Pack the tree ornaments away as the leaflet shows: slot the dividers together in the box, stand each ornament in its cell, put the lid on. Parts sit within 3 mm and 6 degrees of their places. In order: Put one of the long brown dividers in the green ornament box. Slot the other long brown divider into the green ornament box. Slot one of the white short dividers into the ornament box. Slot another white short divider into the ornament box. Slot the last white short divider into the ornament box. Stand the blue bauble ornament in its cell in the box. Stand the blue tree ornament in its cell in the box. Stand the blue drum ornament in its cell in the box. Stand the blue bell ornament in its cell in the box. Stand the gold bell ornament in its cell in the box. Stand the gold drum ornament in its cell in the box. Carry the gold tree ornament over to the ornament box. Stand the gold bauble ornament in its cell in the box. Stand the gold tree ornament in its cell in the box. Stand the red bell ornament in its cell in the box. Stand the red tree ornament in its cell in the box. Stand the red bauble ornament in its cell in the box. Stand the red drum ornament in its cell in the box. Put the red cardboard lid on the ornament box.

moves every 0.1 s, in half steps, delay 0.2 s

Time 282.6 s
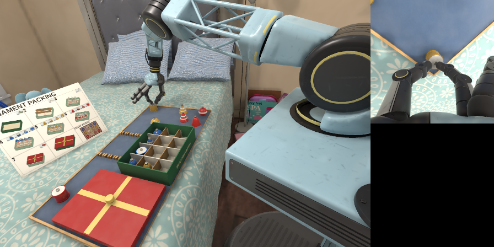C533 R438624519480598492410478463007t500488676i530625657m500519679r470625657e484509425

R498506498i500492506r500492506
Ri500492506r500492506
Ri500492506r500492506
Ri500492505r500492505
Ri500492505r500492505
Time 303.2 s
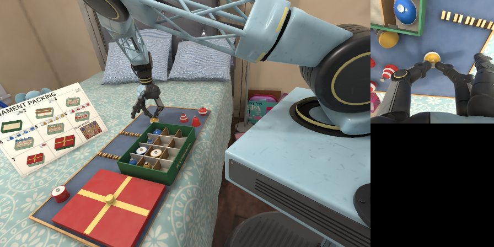C533 R443621472497600501403497526007t500486676i530603672m500517678r470604672e463488377

R510438483500532502500t500504498i500501500m500494498r500499500
R520460468502536502500i500503499r500501499e509462459
R535480448502536502500i500504498r500503498
R544490435502536502500t500504499i500503498m500494498r500504498
R545498429502538502500i500503498r500504498
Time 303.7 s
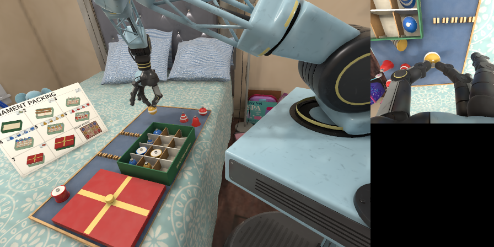C533 R446603468495600503412494548007t500486676i530599674m500517678r470599674e466477368

R545500431504538502500i500503498r500503498
R547500429504538502500
R547500429502536502500i500502499m500495498r500502499
R545506429502536500500i500502499r500502499
R542510435502536500500
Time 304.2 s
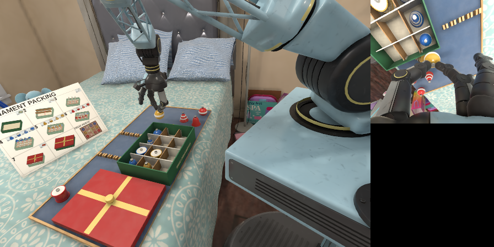C533 R458602450493599508435489575007t500486676i530604671m500517678r470604672e468468350

R530514449502530500500
R520514470502520500500
R509508489500510498500
R502502498
hold
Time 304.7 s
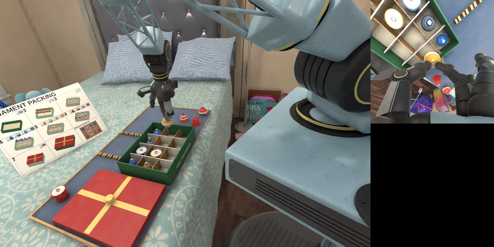C533 R467605435494599512460486590007t500486676i530605671m500517678r470606671e470465336

hold
R502520498496498500500
R504544497494500499500e486518529
R504562499
R502566498
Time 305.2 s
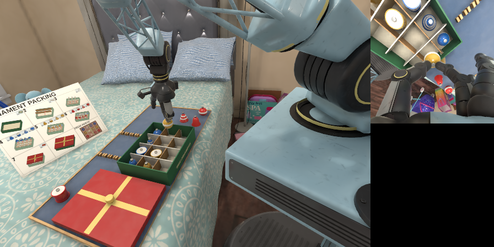C533 R468607434495599511460488591007t500486676i530605671m500517678r470606671e469466337

R502554498
R500538500
R500524500
R500516500
hold
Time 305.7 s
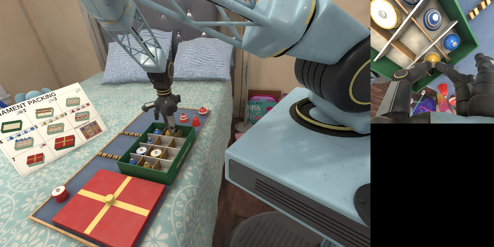C533 R468622434496599509461490591007t500486676i530605671m500517678r470606671e464475344

hold
R500502500t500503499i500501500m500496499r500501499
Rt500501500m500499500r500501500
R500500500t500499500i500499500m500501500r500500501
Rr500499501
Rt500499500m500501500
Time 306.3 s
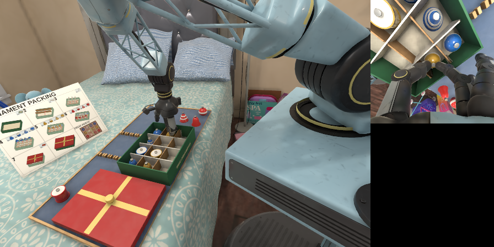C533 R468624434495599510461489591008t500486676i530607670m500518678r470607670e463476344

Rt500498500m500501500r500499500
Rt500497500m500502500
Rt500497500
hold
Rm500502500
hold
Rm500502500
Rm500502500
R500498500t500501500
R500492500m500502500
R502476500500498500500
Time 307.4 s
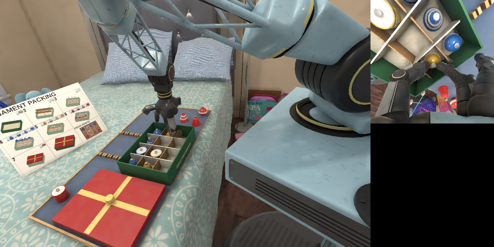C533 R468624434495599510461489591014t500482676i530605670m500520678r470605671e463476344

R502460502498494502500t500497500i500509495m500499500r500509494
R501458504491486507500i500514491m500498500r500514491
R503468510487476510500i500515490m500497500r500514490
R505480525482472512500i500510492r500510492
R507486537482472512500i500506495r500506495
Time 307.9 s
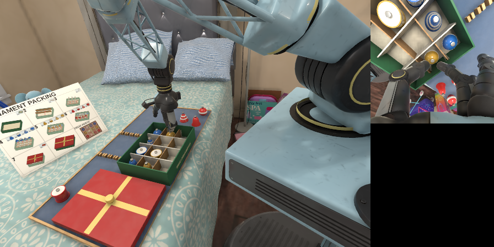C533 R468617434493600507456491589016t500481676i530613666m500521678r470613666e467470345

R510494552483472510500i500502498r500504497
R509500558481472510500i500505496r500502498
R507506557481472510500
R508510551481472510500i500503497r500502498
R507516543479472507500r500504496
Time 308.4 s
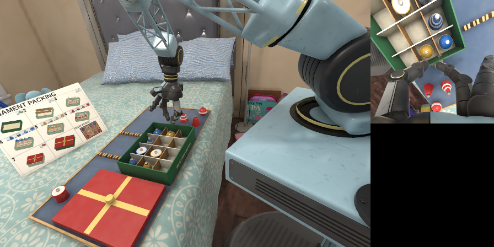C533 R470614444484598488434498575015t500480676i530622660m500519678r470623658e472468369

R507522539479474505500
R504522529483478504500
R504518519489484505500
R501510508494492503500r500503497
hold
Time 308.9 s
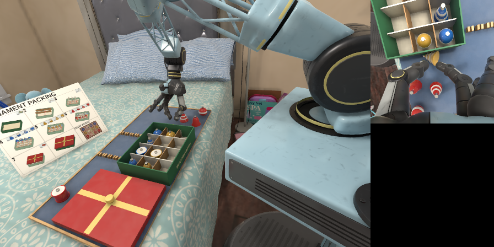C533 R472618455484593467417506556015t500480676i530625657m500519678r470622659e474478391

Rr500504496
hold
R500502500t500497500m500502501r500503497
R499514494502502500500t500494500m500505501
R498528488504504502500t500491500m500508500
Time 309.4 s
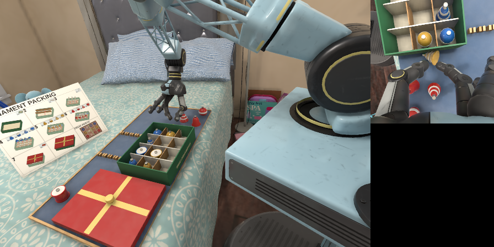C533 R472619456484592463415506553015t500480676i530625657m500519678r470622660e474480395

R498530486504504502500m500507500
R499522490r500503497
R499516492
R497516494
R497516494r500503497
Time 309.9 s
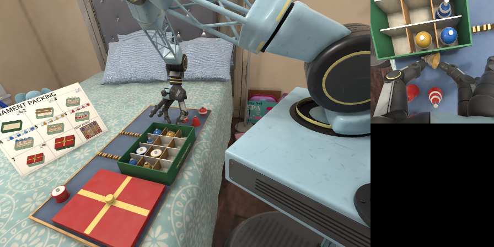C533 R471625454482592466416504555032t500471676i530625657m500527678r470620661e473482394

R497514494
R499508496r500503497
Rr500503497
Rr500503497
R500500500r500503497
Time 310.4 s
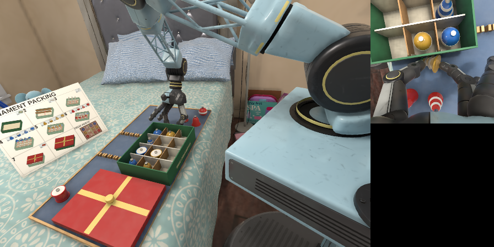C533 R470629452482592466416504555033t500471676i530625657m500527678r470618663e472484394

Rt500502500m500498500r500508493
Rt500506500m500495500
Rm500495500
Rt500506500m500495500
Rt500506500m500495500
Rt500506500m500495500
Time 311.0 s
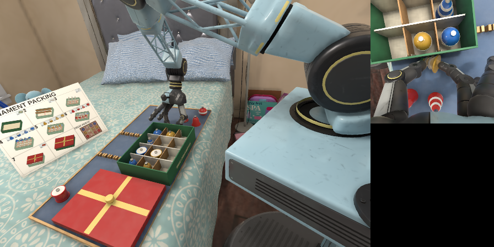C533 R470629452482592466416504555025t500475676i530625657m500524678r470621661e472484394

Rt500506500m500498500
Rt500502499i500499501m500495498
Rt500504498i500493506m500491497r500499501
Rr500495504
Rt500506498i500492506m500490497r500494505
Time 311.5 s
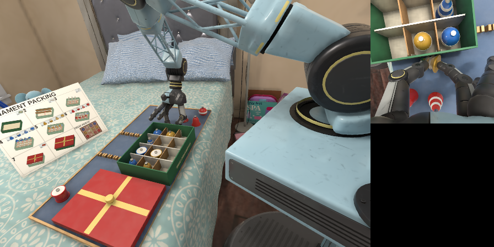C533 R471628452482592466416504555017t500480677i530625657m500521679r470621660e472484394

Ri500492506r500494505
Ri500492506m500491497r500494504
Ri500492505r500496503
Ri500492505r500497502
Ri500492505r500496502
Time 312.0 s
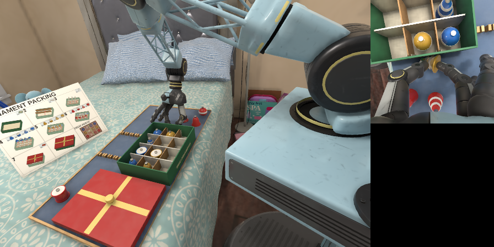C533 R470629452482592466416504555016t500479676i530613666m500519678r470613667e472484394

Ri500492504r500498501
R500500502r500497502
R501498506r500495503
R502494512
R504494517
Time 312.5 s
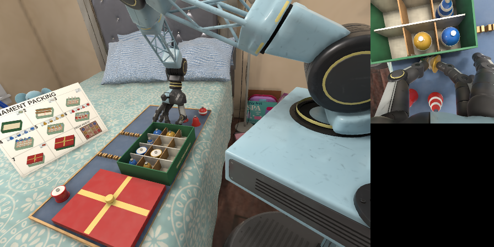C533 R470629452482592466416504555016t500480676i530600673m500519678r470609669e472484394

R502494518500502500500
R500496520500508500500r500498501
R497496526500514500500
R492496531500520502500
R487496537500524502500r500498501
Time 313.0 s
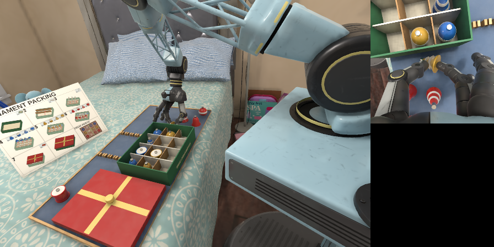C533 R471627457482592466418504557016t500480676i530600674m500519678r470603672e473485396

R488496533500530500500
R489498527500534500500
R487498525502536500500
R485498524502536500500
R483498522500536500500
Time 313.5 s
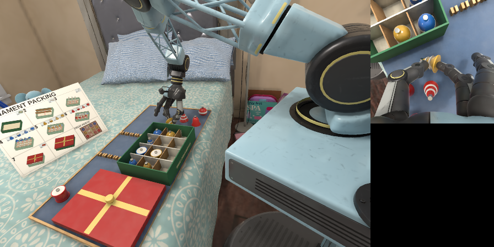C533 R468627465474592471434505575016t500480676i530600673m500519678r470601674e474486400

R485500522500536500500
R485500522502536502500
R485500520502536502500
R485500520500536500500
R485500522500536500500
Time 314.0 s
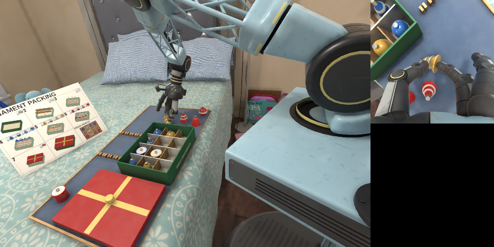C533 R463626472466592482463504593016t500480676i530600673m500519678r470601674e474486400

R483500522502536500500
R483498522502536500500
R483498520500536500500
R483500520500536500500
R485500520502534500500
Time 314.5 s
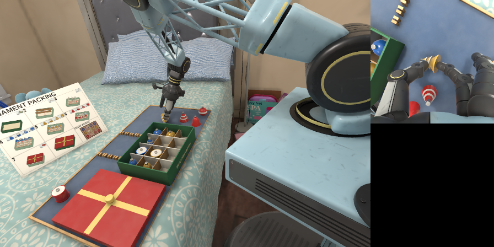C533 R459626478462592495497504600016t500480676i530600673m500519678r470601674e473485397

R486500518502532500500
R490502513502524500500
R495506507502514500500
R498510504e493512495
R498510502
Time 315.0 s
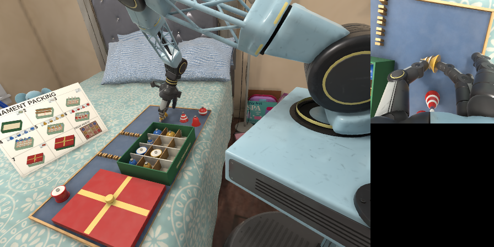C533 R455627484462592506527504596016t500480676i530600673m500519678r470601674e471485394

R498506500
R500502500
hold
hold
Rt500504498m500494498r500499500
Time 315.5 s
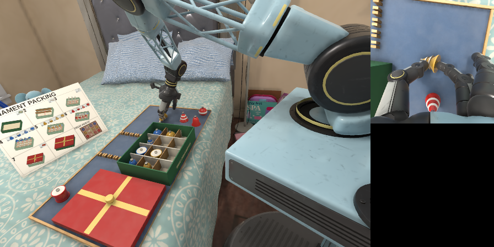C533 R455629484462592508529504596016t500480676i530600673m500519678r470601674e470487394

Rt500501499m500498499
Rt500499500m500501500r500501500
Rr500501500
Rt500499500m500501500
Rt500499500m500501500
Rt500496500m500503500
Rt500492500i500508496m500507500r500508495
Rt500490500i500516490m500509500r500515491
Ri500519488m500506500r500516490
Rt500496500i500515489r500512491
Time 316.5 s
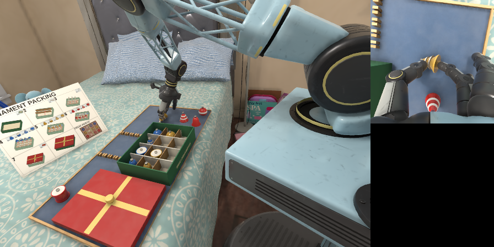C533 R455629484462592508529504596025t500475676i530601673m500524678r470603673e470488394

Ri500509493r500507494
Ri500505496r500507494
Ri500503497
R502498500
R504490499i500501499
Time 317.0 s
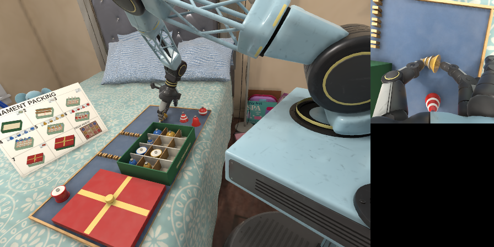C533 R455629484462592508529504596038t500468676i530623658m500530678r470622660e470488394

R508482499
R508478497
R508478497
R508480499
R508482499
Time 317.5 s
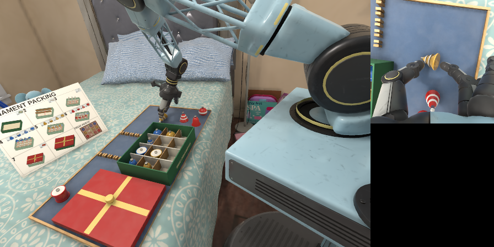C533 R456625484462592508529504596038t500468676i530625657m500530678r470625657e471485393

R506488501
R502494500
hold
hold
R500480500498498498500
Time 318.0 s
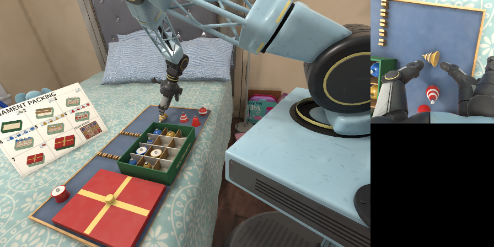C533 R458622484462592508529504596038t500468676i530625657m500530678r470625657e472482392

R500462500499494494500
R500464500499484488500
R498482500498474484500
R496488503498468480500
R496488501499468478500
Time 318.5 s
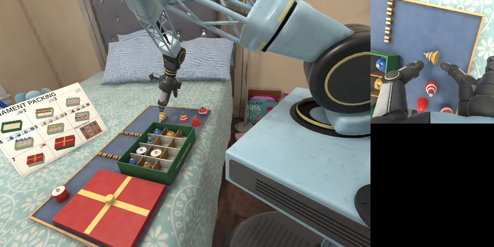C533 R458616483467594504521503598038t500468676i530625657m500530678r470625657e473479390

R496488500501470478500
R494490499502470480500
R492492499504468480500
R492494499505468478500
R490496499507470479500
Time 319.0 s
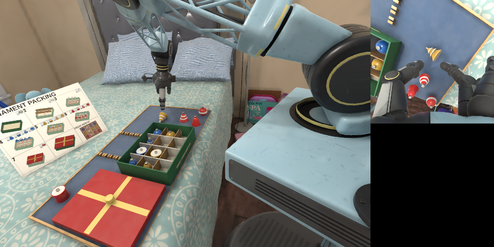C533 R457613484486599498492501600038t500468676i530625657m500530678r470625657e469484387

R490498499506470481500
R490500497508470481500
R490502499510468481500
R493504495510468481500
R494506497512470481500
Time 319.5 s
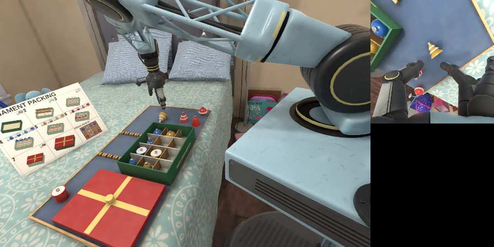C533 R455612483504600503463498593038t500468676i530625657m500530678r470625657e463490380

R494504497514470484500
R493506495514470484500
R493510495516470486500
R494512497516470486500
R496510498518468486500
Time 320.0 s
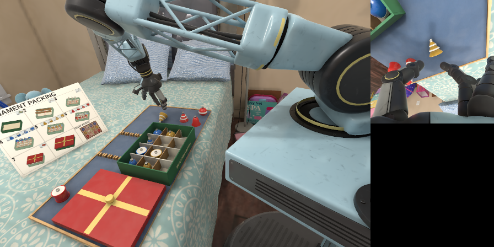C533 R453613483517597518437496578038t500468676i530625657m500530678r470625657e458496369

R494512497518468488500
R495514495520470488500e490510452
R497516496519470490500
R497514496517474492500
R499512496513482496500
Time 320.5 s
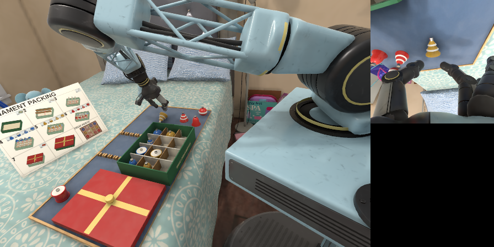C533 R452617482519590539417494555038t500468676i530625657m500530678r470624657e454500357

R498508498506490497500
hold
hold
hold
R498522500
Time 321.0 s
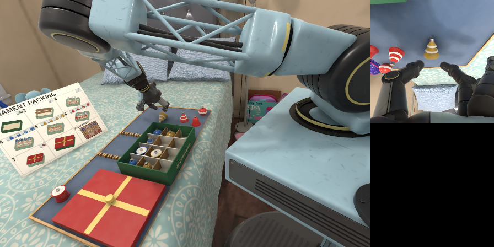C533 R451619482517586547411494545038t500468676i530625657m500530678r470624657e453501351

R498544498
R498548500
R500538500
R500534500e497516510
R500530500500500502500e499512512
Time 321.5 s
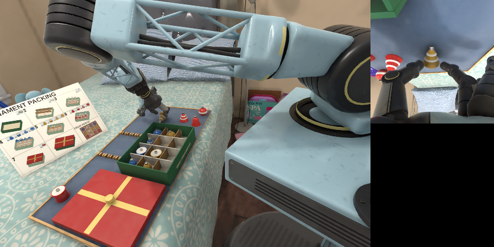C533 R451627482518586547411494545038t500468676i530625657m500530678r470624657e452506352

R500518500e499506506
Re500502502
R500500500
hold
hold
R500502500
